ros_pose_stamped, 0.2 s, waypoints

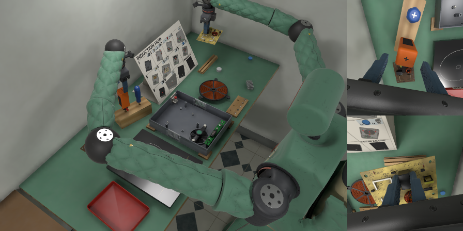R 874 -547 241, 1 -1 -100, 28 -96 1, 19. L 898 99 252, -1 0 -100, -98 21 0, 64. Base. Camera 1 787 1289, 42 -51 -75, -76 -64 0
right_pose: {position: {x: 0.8739, y: -0.5474, z: 0.2410}, orientation: {x: 0.990, y: 0.139, z: 0.003, w: 0.004}}
right_gripper: {position: 0.0195}
left_pose: {position: {x: 0.8977, y: 0.0989, z: 0.2524}, orientation: {x: 0.630, y: -0.777, z: -0.001, w: 0.002}}
left_gripper: {position: 0.0640}
base: {forward: 0.0000, left: 0.0000, turn_left: 0.000}

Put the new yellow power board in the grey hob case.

right_pose: {position: {x: 0.8367, y: -0.5156, z: 0.2409}, orientation: {x: 0.991, y: 0.131, z: 0.000, w: 0.000}}
right_gripper: {position: 0.0000}
left_pose: {position: {x: 0.8974, y: 0.0986, z: 0.2527}, orientation: {x: 0.630, y: -0.777, z: -0.001, w: 0.002}}
